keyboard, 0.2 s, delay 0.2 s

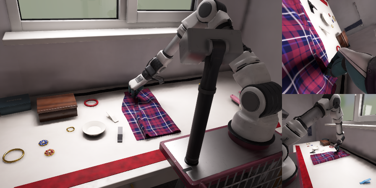R -9 616 1149, -19 92 35, -85 2 -52, 0, tips 16 38 126, 18 52 126, 7 45 63, -10 42 56. Camera 652, 3 47 88, 100 -6 0

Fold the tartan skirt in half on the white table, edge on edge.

> a9 f1 w5 i2 e1 l3
